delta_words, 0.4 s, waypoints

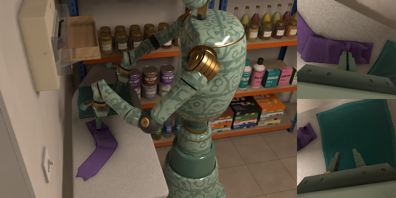R -174 937 1377, -40 91 -10, -21 2 98, 40. L -237 977 1135, -13 99 -6, -36 1 93, 4. Base. Camera 1893, 0 58 81, 100 -1 0

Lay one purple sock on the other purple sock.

R down 1 away 2 tipaway 0 L right 0 tipaway 0 open 25 B500500500
